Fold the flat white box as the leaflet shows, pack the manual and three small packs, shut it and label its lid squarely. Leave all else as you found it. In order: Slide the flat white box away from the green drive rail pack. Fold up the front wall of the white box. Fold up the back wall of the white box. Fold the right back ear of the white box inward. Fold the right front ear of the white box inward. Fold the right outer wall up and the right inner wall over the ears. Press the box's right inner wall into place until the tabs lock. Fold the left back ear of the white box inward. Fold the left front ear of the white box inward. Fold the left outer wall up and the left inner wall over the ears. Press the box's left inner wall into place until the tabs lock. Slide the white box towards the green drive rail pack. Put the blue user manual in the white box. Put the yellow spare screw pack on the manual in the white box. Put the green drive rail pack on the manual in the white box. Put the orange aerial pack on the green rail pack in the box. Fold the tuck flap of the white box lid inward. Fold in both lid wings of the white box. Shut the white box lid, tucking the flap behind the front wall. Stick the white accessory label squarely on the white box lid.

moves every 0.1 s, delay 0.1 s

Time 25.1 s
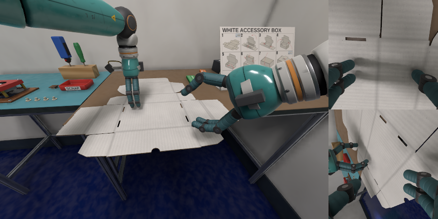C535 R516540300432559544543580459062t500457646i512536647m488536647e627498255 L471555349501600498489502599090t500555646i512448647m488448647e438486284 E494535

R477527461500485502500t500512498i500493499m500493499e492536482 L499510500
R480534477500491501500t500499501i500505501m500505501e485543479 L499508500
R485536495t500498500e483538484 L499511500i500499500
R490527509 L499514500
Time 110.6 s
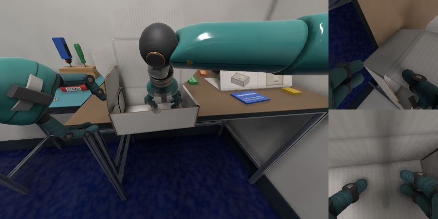C535 R500557340504586552599491508049t500467645i512533646m488533647e569503290 L460538304527573562530432567056t500536645i512464646m488463646e398534224 E494535

L516507512495505502500t500504501i500498501
L512507518492508504500t500507501i500497500
L508508519488511507500t500506501i500499500m500499500
L506510514484512509500t500501500i500501500
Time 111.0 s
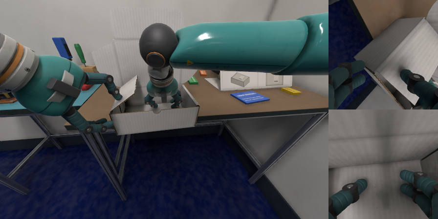C535 R500557340504586552599491508049t500467645i512533646m488533647e569503290 L467539308530578556536437569053t500535645i512465647m488465646e402533233 E494535

L505512510482510511500t500494500i500503500m500503500
Rt500486502 L504513507483507511500t500490498i500507499m500506499e505475539
L502512504487504509500t500487498i500509499m500509499e500476530
L500511502491502507500t500491498i500507499m500507499e500484518
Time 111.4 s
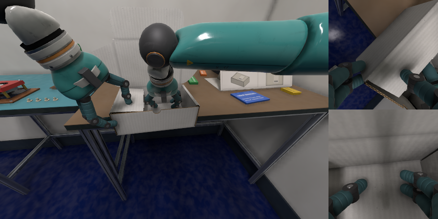C535 R500557340504586552599491508049t500467645i512533646m488533647e569503290 L469544312522593529556464575048t500532645i512468646m488467646e404521253 E494535

L499509501493501505500t500496500i500504500m500503500e500489511
L498509501495500503500e499492508
L498510501496500503500i500501500
L499510500496501503500
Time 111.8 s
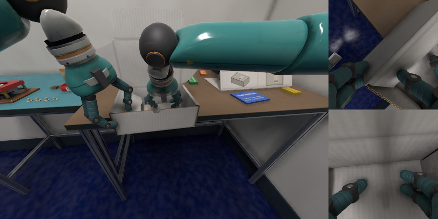C535 R500557340504586552599491508049t500467645i512533646m488533647e569503290 L469546311515597520559475577040t500529645i512472646m488471646e405517258 E494535

L499508500496501502500e501496503
L498508499496501502500e498494503
L497507499497502502500
Rm500505501 L497507499498504503500
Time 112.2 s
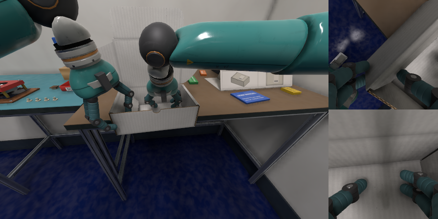C535 R500557340504586552599491508049t500467645i512533646m488533647e569503290 L469548311513598516561480577040t500529645i512472646m488471646e405515259 E494535

L497506499499507504500t500495499i500503500m500503500
L497505499500507504500
L498504500501504502500
Lt500495499i500502500m500502500
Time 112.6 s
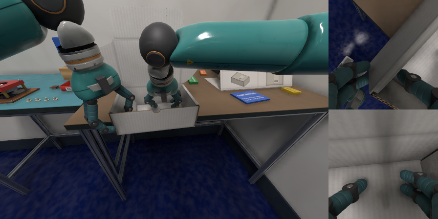C535 R500557340503586552599491508049t500467645i512533646m488533646e569503290 L468550310509599514568484572038t500529645i512474646m488473646e405514260 E494535

L498503501t500494499m500502500
R500501502500500500500 L499501502
Li500501500
R498502502t500490502m500502501 Li500501500m500501500
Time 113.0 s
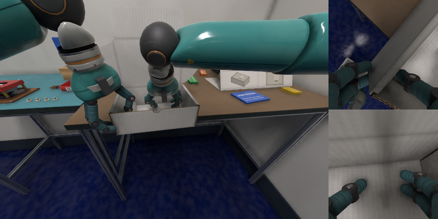C535 R500556339503586551599492509057t500460646i512533646m488536647e570503290 L469549310509599514569484571034t500526644i512475646m488475646e405513260 E494535

Rt500497501m500497499 Lt500496500i500502500m500502500
Rt500501500m500496499 Lt500495500i500503500m500503500
Rt500504500 Lt500494499i500505499
Rt500506499 Lt500493498i500507498m500505499
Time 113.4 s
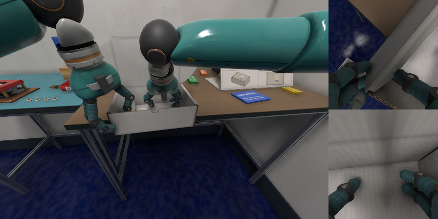C535 R500556340503585552599492509061t500456647i512533646m488534647e570502290 L468549310509599514569484571032t500524645i512475646m488476646e405513260 E494535

R501506499499500499500t500507499 L500504498500503501500
R502512496497500498500t500507499 L499505495503513506500t500495499i500505499m500504499
R504517495496500497500t500506499 L497505495505522511500t500498500i500502500m500501500
R505517495t500506499 L496505502506524512500t500501500i500499500m500498500
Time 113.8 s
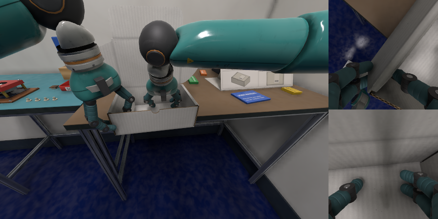C535 R499556340503586551599492509055t500461646i512533646m488534647e569503290 L468550309505598517579486560027t500523644i512478645m488479645e404511261 E494535

Rt500503500 L497506511508523512500t500499500m500498501
Rt500505500i500497500m500497500 L496505519510522512500t500499500
Rt500509499i500494499m500493499 L497505525510519511500t500499500m500501500
Rt500512498i500491499m500491499 L497507528511513508500
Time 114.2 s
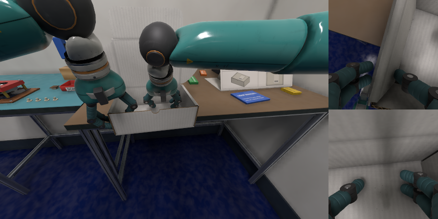C535 R499557340503586551599492509053t500463645i512532646m488534646e569503290 L466551314495595530596496529030t500524645i512477646m488476646e403506265 E494535

L497509530513508505500t500500499i500499501
Ri500497499 L497509532513505503500t500500499
Rt500506500i500501500m500495500 L496509532513503502500i500499500m500499500
Rt500503501i500504501m500497501 L497509528512502502500t500499500
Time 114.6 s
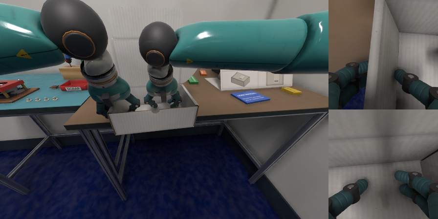C535 R500557339503586551599491509042t500469644i512524645m488532645e569503290 L465554328492588547599500517032t500525644i512476646m488476646e404506265 E494535

Rt500501501i500505501m500498501 L498508521509502502500
Rt500500501i500505501m500499501 L499504512
Rt500499501
hold
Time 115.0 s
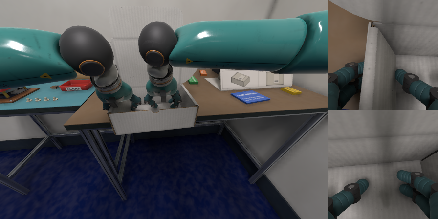C535 R500557339503586551599491509044t500469644i512529646m488532646e569503290 L464556335491582556599501515033t500526645i512475646m488476646e404507265 E494535

Rt500498501i500502500m500500501 Lt500498500
Lt500497500i500502500m500501500
L499502502t500490498i500508499m500507499
L498502502500500499500t500483494i500514496m500513496
Rt500498501 L497502502t500479492i500516495m500517495
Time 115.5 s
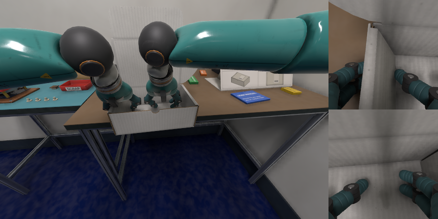C535 R500557339503586551599491509046t500469644i512532647m488532646e569503290 L464556335491582556599501515030t500524645i512476646m488476645e404507265 E494535

L498502501t500482492
L497501501t500481492i500515495m500515496
L497501501t500481492
L496501501
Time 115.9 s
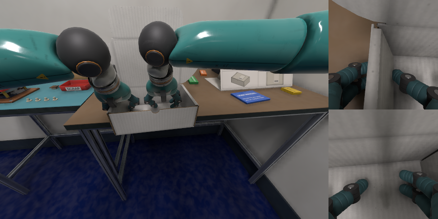C535 R500557339503586551599491509046t500469644i512532646m488531646e569503290 L463556335492582557599500515022t500520643i512481645m488481644e403507264 E494535

L497501501t500482493i500513496m500513497
L497501501
L498500501t500484494i500511497m500512497
Lt500485494i500511497m500511497
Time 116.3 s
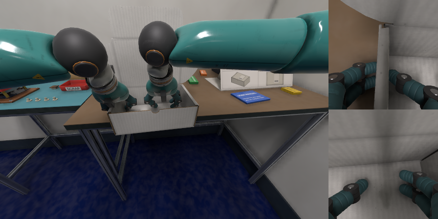C535 R500557339504586551599491509046t500469644i512532646m488532646e569503290 L461557335491582556599500515007t500512642i512488643m488488643e402506264 E494535

Li500511496m500511496
Lt500486494i500512496m500512496
Lt500485493i500513495m500513496
hold
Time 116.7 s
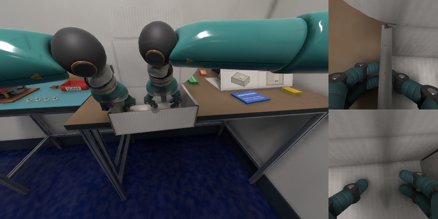C535 R500557339504586551599491509046t500469644i512532646m488532646e569503290 L461556335492582556599500515004t500510643i512489644m488489644e402506263 E494535

Lm500513495
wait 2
L500501502503499502500t500486494i500512496m500511496
L500501503507498503500t500489496i500509497m500508497
L500501503508498504500t500492497i500507497m500506498
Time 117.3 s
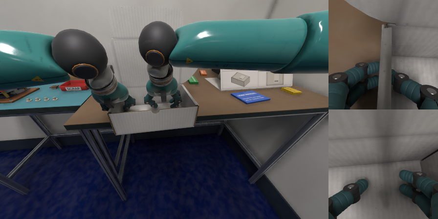C535 R500557339504586551599491509046t500469644i512532646m488531646e569503290 L461556335489580559599501516004t500511643i512489645m488490644e402507263 E494535

L500502504507498504500t500494498i500506498m500505499
L500505504t500494498i500504498m500504499
L500509502504499501500t500495498
L500513502i500503499m500503499
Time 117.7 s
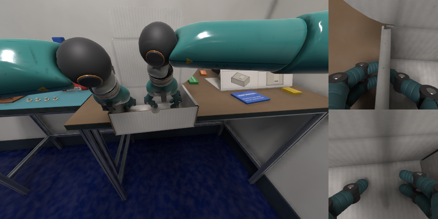C535 R500557339504586551599491509046t500469644i512532646m488531646e569503290 L461556335486576563598503517005t500512644i512489645m488489645e403508263 E494535

L500516502t500496498
L500518502i500502499m500503499
L500521501m500503500
Lt500497499
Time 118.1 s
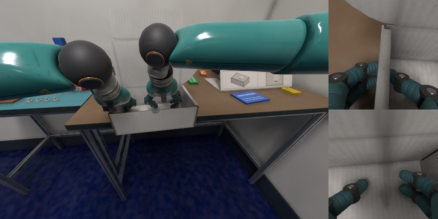C535 R500557340504586551599491509046t500469644i512532646m488531646e569503290 L461557336487576564598503518006t500511644i512488645m488488644e403508264 E494535

L499521501m500503500
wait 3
R503511498 L500519501t500493497i500505498m500505499
R502506499 L500516501t500490495i500508497m500508498
R501501500498499499500 L500514500
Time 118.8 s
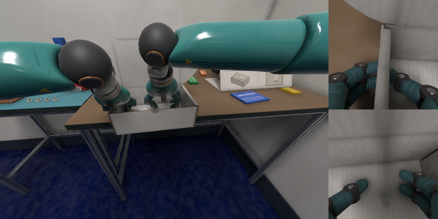C535 R500557339504586550599490508046t500469644i512532646m488532646e569503291 L461556336486576563598503517005t500511644i512489645m488488644e403508264 E494535

R500496502500498501500m500501500 L500511500
R500495506503496505500 L501509500
R499495510506493510500t500498500i500501500 L501506499
R500498509506493511500m500501500 L501504499
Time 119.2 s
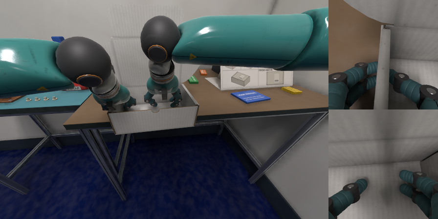C535 R500554340497585552599495513048t500467645i512532646m488532646e575502290 L461556335486576564598503518005t500511643i512489645m488489645e403508263 E494535

R500500508504494510500t500499500 L500503501
R497502512502497506500 L497503508
R493503518 L493504517501500501500
R489504522i500501500 L490505524t500492497i500506498m500506498
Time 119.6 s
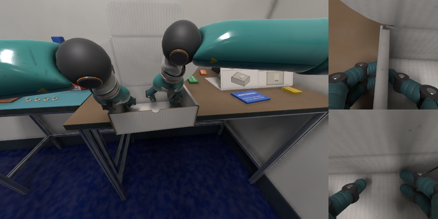C535 R499553344484581557598506519050t500466645i512532646m488533646e579503288 L461555336486575565598503518005t500511643i512489645m488489645e403508263 E494535

R489504524 L488505526500501500500t500493498i500505499m500504499
R489504524499501500500 L488505527t500492496i500506498m500506498
R489504525 L487505527501501500500t500490496i500508498m500507498
R489504525500501500500 L488505528t500489495i500508497
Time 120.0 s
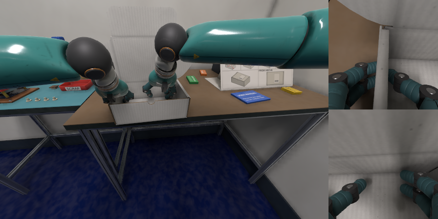C535 R493553356484581557598506518050t500466645i512533646m488533646e568500291 L456555349486575564598504517005t500511644i512489645m488489645e405504266 E494535

R489504524 L488505528i500509497m500508497
R489504524500501500500 L488505527502501500500
R489504525 L487505527502502500500
R489504525 L487505528
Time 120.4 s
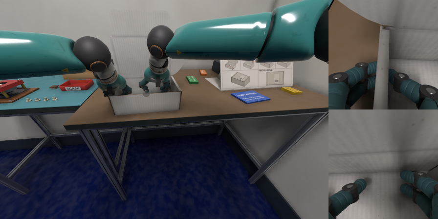C535 R489554366485581557598506517050t500466645i512533646m488533646e560498292 L452556359487575564599504516005t500511644i512489645m488489645e407502269 E494535

R489503524499501500500 L488504528
R490503522 L490504525502501500500
R492503518 L491504521
R496503510 L494504512
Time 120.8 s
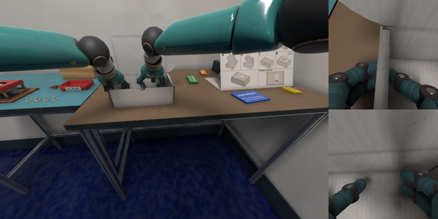C535 R484554377485581557598507516050t500466645i512533646m488533646e545494292 L447556370488576564599504515005t500511644i512489645m488490645e411499272 E494535

hold
hold
hold
hold
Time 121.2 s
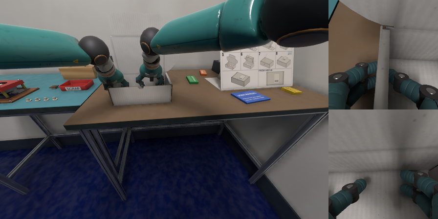C535 R483554380485581557598507516050t500466645i512533646m488533646e540493291 L445556373488576564599504515005t500511644i512489645m488490645e413499274 E494535

hold
R500503500
R500504499
hold
hold
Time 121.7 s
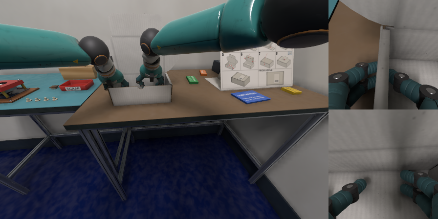C535 R483554379485581557598507516050t500466645i512533646m488533646e540493291 L445556373488576564599504515005t500511644i512489645m488490645e413499274 E494535

hold
E493500
E471498
E443495
L499503500503501501500 E423493
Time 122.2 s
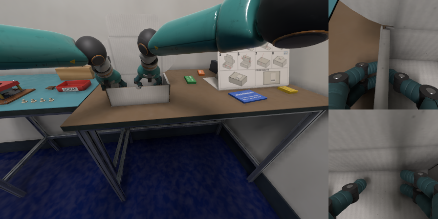C535 R478555379484581556598506520050t500466645i512533646m488533646e538493293 L440556371486576563598504518005t500511644i512489645m488490645e411499270 E492535

Rm500501501 E423493
E445495
hold
R500502500500501500500 L499503500
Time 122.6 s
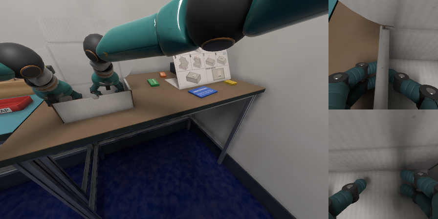C533 R431555363466581548586506550050t500466645i512533646m488533647e516494301 L398557344466576555588504548005t500511644i512489646m488490645e403499240 E473533

hold
hold
hold
hold
Rm500502500 L500500500500500500500
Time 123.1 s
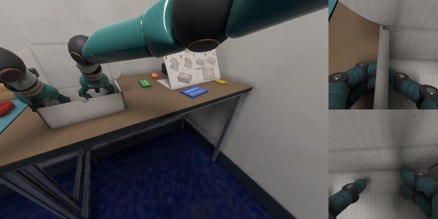C533 R428555362466581548586506551050t500466645i512533646m488532647e514494302 L395557342465576555586504550005t500511644i512489646m488490645e403499238 E472533

hold
hold
hold
R500500499m500502501 Lm500507498
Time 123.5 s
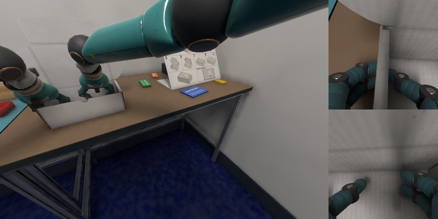C533 R428555362466581548586506551050t500466645i512533646m488533646e514494302 L395557342465577554586504550005t500511644i512489646m488490645e403499238 E472533

R501490497 Lt500495498i500504498m500503499
R503479495m500502501 L500501500t500501500i500499500m500500499
R505467493m500499500 Lt500502500i500498500m500498500
R506461491t500495500i500505500m500503499 L500500500t500503500i500497500m500497500
